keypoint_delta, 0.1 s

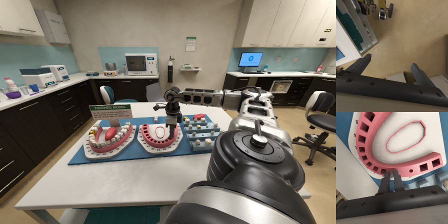R 21 370 461, 0 100 0, 16 0 99, 12. L -444 46 -166, 0 100 0, -53 0 -85, 110. Base. Head -58 28. Camera 1287, 0 47 88, 100 0 0

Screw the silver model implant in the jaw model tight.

R500500501488500511512500490 L500500500 B500500500 E500500
